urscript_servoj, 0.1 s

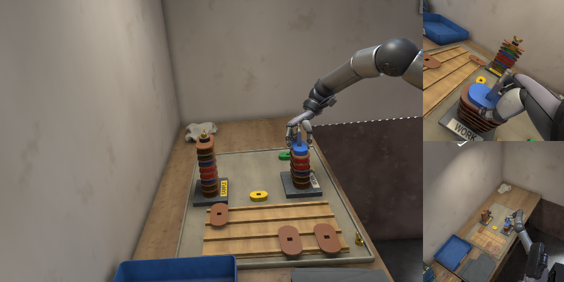R joints 132 29 -65 80 83 -73 -80, 409 -529 151, 11 38 -92, 96 -27 0, 24, tips 13 14 104, 13 64 105, 5 38 52, -8 36 47. Torso joints 735. Base. Camera 838 439 622, -15 -91 -38, -97 20 -11
servoj([2.3011, 0.4997, -1.1294, 1.3934, 1.4533, -1.2704, -1.3969])
rq_move(179)
set_thumb([0.013, 0.014, 0.104])
set_index([0.013, 0.064, 0.105])
set_middle([0.005, 0.038, 0.052])
set_ring([-0.008, 0.036, 0.047])
set_torso([0.735])
set_base([0.000, 0.000, 0.0000])

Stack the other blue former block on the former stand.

servoj([2.3031, 0.4977, -1.1316, 1.3946, 1.4520, -1.2717, -1.3954])
rq_move(223)
set_thumb([0.013, 0.015, 0.104])
set_index([0.013, 0.064, 0.106])
